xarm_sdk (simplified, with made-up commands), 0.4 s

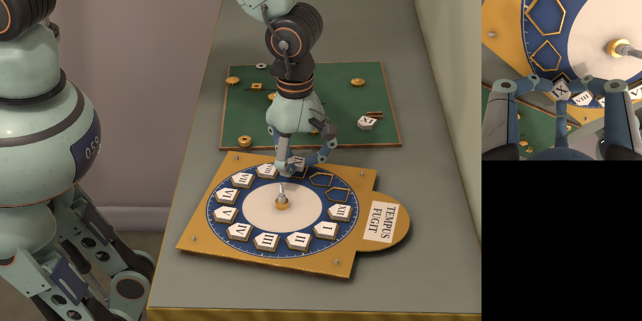R 486 -110 33, -1 0 -100, -98 -22 1, 27, tips 0 -23 132, 18 9 132, -19 10 132. Base. Camera 597 -1147 781, -16 80 -57, 99 16 -5
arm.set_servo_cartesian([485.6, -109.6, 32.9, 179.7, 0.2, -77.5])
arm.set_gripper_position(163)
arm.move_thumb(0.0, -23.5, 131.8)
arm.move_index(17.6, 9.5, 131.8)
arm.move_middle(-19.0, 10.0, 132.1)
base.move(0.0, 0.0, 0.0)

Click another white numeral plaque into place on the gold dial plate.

arm.set_servo_cartesian([485.6, -109.6, 29.9, 179.7, 0.2, -77.4])
arm.set_gripper_position(75)
arm.move_thumb(0.0, -16.2, 127.3)
arm.move_index(9.6, 4.5, 127.8)
arm.move_middle(-9.9, 2.2, 126.1)
base.move(-0.1, 0.2, 0.0)
